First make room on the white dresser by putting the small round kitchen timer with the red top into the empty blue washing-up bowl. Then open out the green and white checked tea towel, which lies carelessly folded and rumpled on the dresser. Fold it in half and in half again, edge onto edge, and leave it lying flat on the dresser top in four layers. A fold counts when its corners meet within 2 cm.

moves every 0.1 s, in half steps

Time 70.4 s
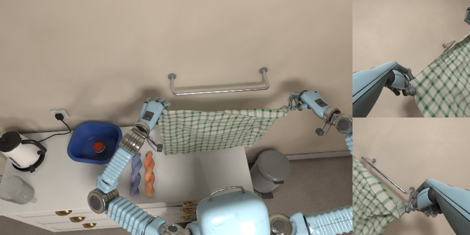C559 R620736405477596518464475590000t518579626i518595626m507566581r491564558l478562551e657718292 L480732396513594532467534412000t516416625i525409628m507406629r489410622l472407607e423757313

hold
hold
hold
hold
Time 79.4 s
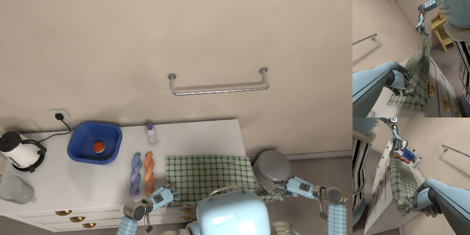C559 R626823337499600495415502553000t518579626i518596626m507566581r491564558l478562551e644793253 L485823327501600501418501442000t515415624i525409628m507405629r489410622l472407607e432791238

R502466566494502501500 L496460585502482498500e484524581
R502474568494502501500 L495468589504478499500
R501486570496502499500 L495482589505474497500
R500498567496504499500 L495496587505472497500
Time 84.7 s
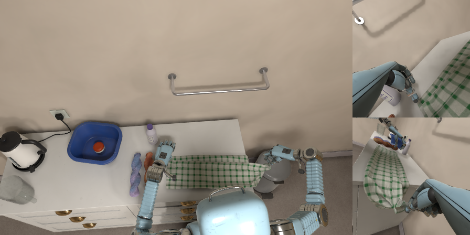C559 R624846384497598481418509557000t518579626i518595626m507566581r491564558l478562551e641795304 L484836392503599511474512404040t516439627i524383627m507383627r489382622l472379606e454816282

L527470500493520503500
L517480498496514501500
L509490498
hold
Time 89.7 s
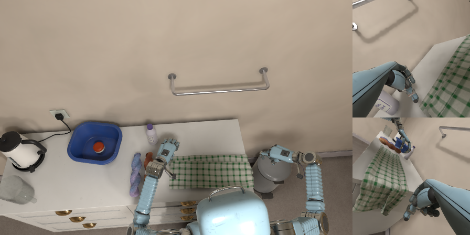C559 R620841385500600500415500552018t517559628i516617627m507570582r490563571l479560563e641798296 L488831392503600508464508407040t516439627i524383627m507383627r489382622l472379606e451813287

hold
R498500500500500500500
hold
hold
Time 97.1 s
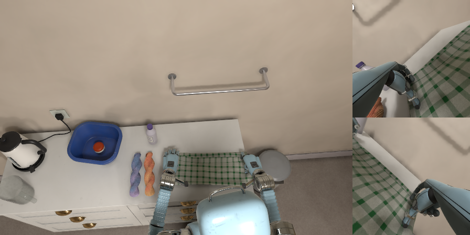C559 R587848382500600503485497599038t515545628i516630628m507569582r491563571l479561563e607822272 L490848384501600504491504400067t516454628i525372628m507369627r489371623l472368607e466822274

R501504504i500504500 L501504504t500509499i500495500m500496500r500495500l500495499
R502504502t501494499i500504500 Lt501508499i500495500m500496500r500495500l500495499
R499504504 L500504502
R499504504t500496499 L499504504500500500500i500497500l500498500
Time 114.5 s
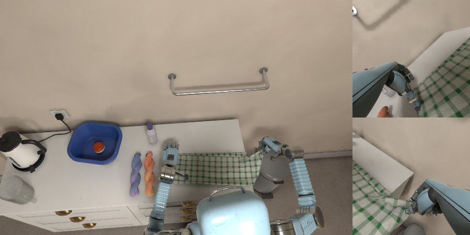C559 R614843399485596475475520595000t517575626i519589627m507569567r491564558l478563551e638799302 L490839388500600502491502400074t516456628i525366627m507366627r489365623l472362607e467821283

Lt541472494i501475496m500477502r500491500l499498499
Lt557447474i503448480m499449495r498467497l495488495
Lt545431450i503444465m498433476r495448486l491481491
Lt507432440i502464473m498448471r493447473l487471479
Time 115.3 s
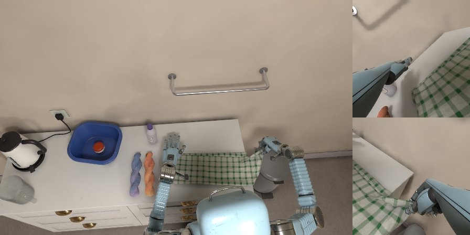C559 R614843399485596475475520595000t517575626i519589627m507569567r491564558l478563551e638799302 L490839388500600502491502400055t563363564i529297589m505287598r481298594l457329583e467821283

Lt488509517i503520525m501614533r505585539l505537528
Lt480514519i503529530m501641477r509635503l517593520
Lt479513513i501524522m501603437r509618453l520605474
Lr504558432l510572447
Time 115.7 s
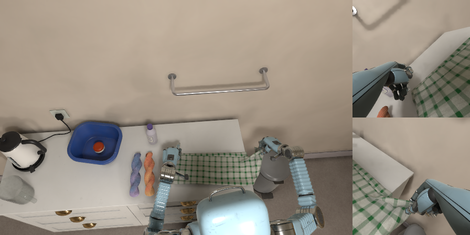C559 R614843399485596475475520595000t517575626i519589627m507569567r491564558l478563551e638799302 L490839388500600502491502400000t540377584i532329624m506437582r490439588l472436588e467821283

Lt493505503i499508505l506524457
Lt497503502i500503502m500500494l505501487
Lt498502502l501499494
L509498498498502500500t498501501r500500499
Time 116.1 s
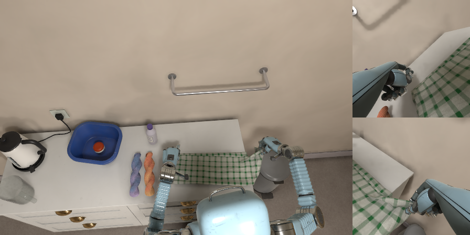C559 R614843399485596475475520595000t517575626i519589627m507569567r491564558l478563551e638799302 L490839388500600502491502400000t535381587i532333627m506438569r490442563l478443559e467821283

L524498495498506502500t499500499l501499496
L549494490499512506500
L575492484498520510500t500500499
L593490479496524509500
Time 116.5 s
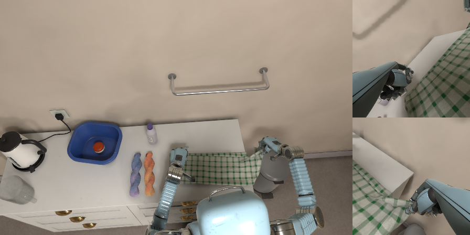C559 R614843399485596475475520595000t517575626i519589627m507569567r491564558l478563551e638799302 L503838385495600500480499402000t534381586i532333627m506437569r490442563l479442557e469821285

L601490479496526509500
L605488480495528511500
L607488478495528511500e525494546
L605490478495528511500e512486556
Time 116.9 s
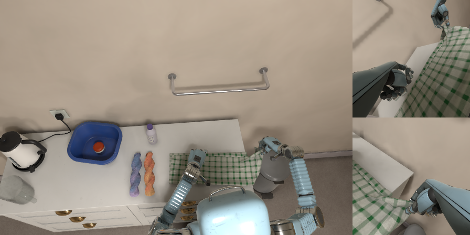C559 R614843399485596475476520595000t517575626i519589627m507569567r491564558l478563551e638799302 L523836381487599499463494407000t534381586i532333627m506437569r491442563l479442557e475820293

L605490478494528509500e513480562
L605490478494528509500e518474569
L608490476494528509500e516466577
L606490476496528509500e516456587
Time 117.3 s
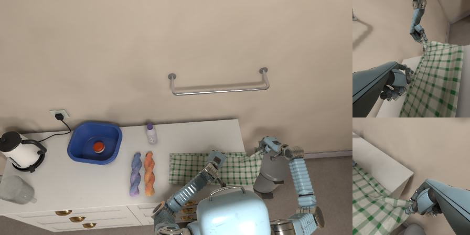C559 R614843399485596476476520595000t517575626i519589627m507569567r491564558l478563551e638799302 L549833376478597499443486419000t534381586i532333627m506437569r491442563l479442557e478815308

L603490478496528509500e523444593
L598496481494524509500e530440588
L593506488494520507500e546452563
L581518495497514503500e555478528
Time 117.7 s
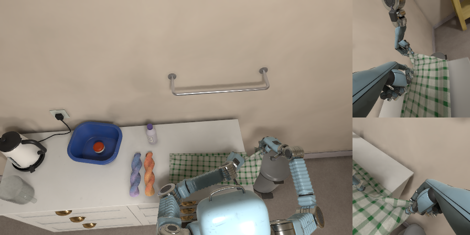C559 R614843400485596475476520595000t517575626i519589627m507569567r491564558l478563551e638799302 L570834373470595501432479430000t534381586i532333627m506437569r491442563l479442557e486803326

L571526501e556494506
L561532509e549498500
L551532519
L528522531
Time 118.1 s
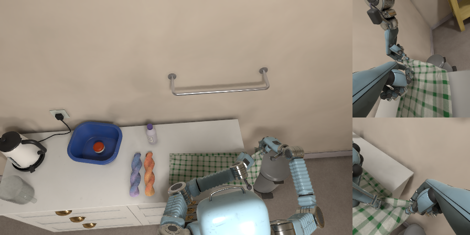C559 R614843399485596475476520595000t517575626i519589627m507569567r491564558l478563551e638799302 L582840375469595501431478431000t534381586i532333627m506437569r491442563l479442557e498801327

L506510540
L485504542
L472504535
L463504521
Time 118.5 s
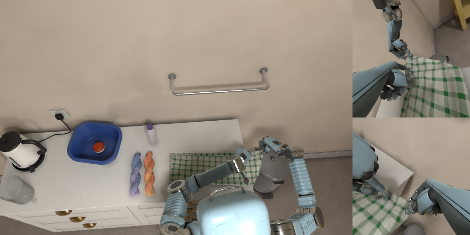C559 R614843400485596475475520595000t517575626i519589627m507569567r491564558l478563551e638799302 L578842384470595501431479431000t534381586i532333627m506437569r491442563l479442557e497800329

L458504507
L454504502
L455502500
L455502500
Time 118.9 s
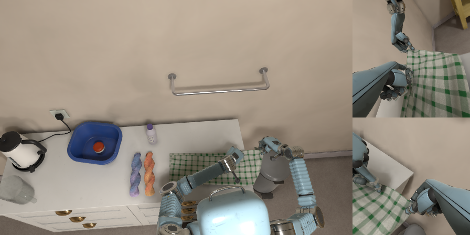C559 R614843400484596475475520595000t517575626i519589627m507569567r491564558l478563551e638799302 L570842384471596501431479431000t534381586i532333627m506437569r491442563l479442557e489801328

L452502502
L452502502
L451500501
L451500501
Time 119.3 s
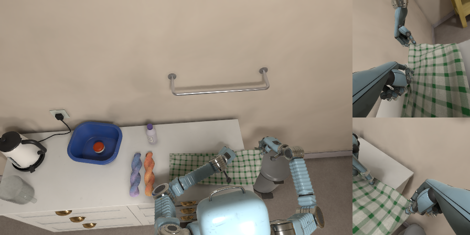C559 R614843399484596475475520595000t517575626i519589627m507569567r491564558l478563551e638799302 L558843384471596501430480431000t534381586i532333627m506437569r491442563l479442557e480802326

L451502501
L459500501
L467500501
L480500500
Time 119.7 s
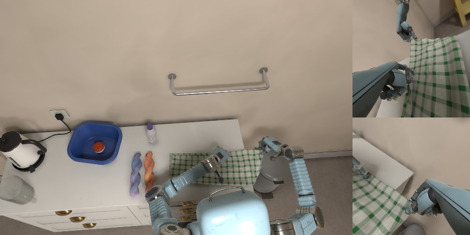C559 R614843399484596475475520595000t517575626i519589627m507569567r491564558l478563551e638799302 L550843385471596501431479431000t534381586i532333627m506437569r491442563l479442557e472803324

hold
hold
hold
hold
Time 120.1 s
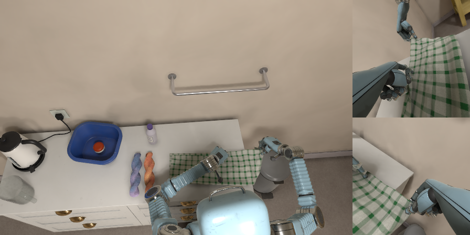C559 R614843399485596475475520595000t517575626i519589627m507569567r491564558l478563551e638799302 L549843385471596501431479431000t534381586i532333627m506437569r491442563l479442557e471803323

L488500499
L476500499500498500500
L463500500500496500500
L455500500500494500500
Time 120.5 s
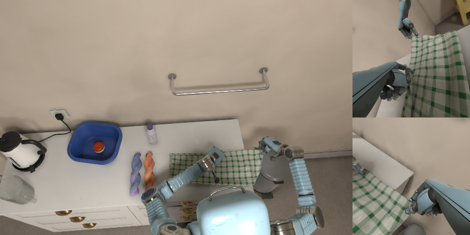C559 R614843399485596475475520595000t517575626i519589627m507569567r491564558l478563551e638799302 L543843385471596500432479430000t534381586i532333627m506437569r491442563l479442557e468803322

L453500500500494500500
L451500500500494500500
L451498500500494500500
L449500499500492500500e464492486
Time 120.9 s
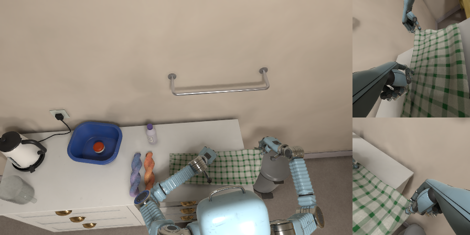C559 R614843400484596475475520595000t517575626i519589627m507569567r491564558l478563551e638799302 L533843385471596499435480427000t534381586i532333627m506437569r491442563l479442557e460802318

L449500499500492500500
L447500499498492500500
L449500501500492502500
L449500501500492502500
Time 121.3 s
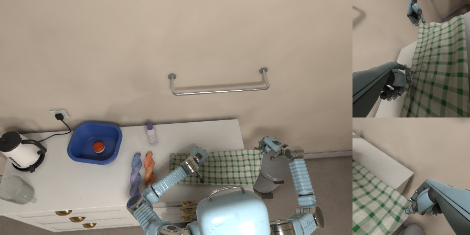C559 R614843399484596475475520595000t517575626i519589627m507569567r491564558l478563551e638799302 L521843385471596497440480423000t534381586i532333627m506437569r491442563l479442557e452801314

L449500499500492500500
L447500499500490500500
L447500499500490500500
L449500499500490500500
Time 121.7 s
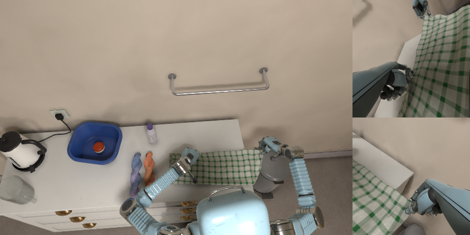C559 R614843399484596475475520595000t517575626i519589627m507569567r491564558l478563551e638799302 L510843384472596495445480419000t534381586i532333627m506437569r491442563l479442557e445800309

L449500499500490500500
L447500499500490502500
L447500499500490502500
L451500499500490500500
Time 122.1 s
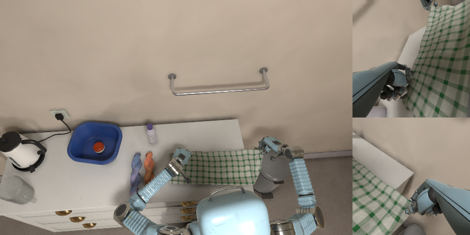C559 R614843399484596475475520595000t517575626i519589627m507569567r491564558l478563551e638799302 L500843384472596493451479415000t534381586i532333627m506437569r491442563l479442557e440798304

L459500499500492500500
L467500499500494500500
hold
L496498499
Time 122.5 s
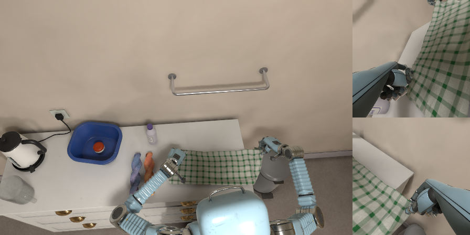C559 R614843399485596475475520595000t517575626i519589627m507569567r491564558l478563551e638799302 L493843384472596492455480413000t534381586i532333627m506437569r491442563l479442557e436796301

L500500500
hold
R500502500 L500498500
R498510502 L498488500
R493520503 L498476500
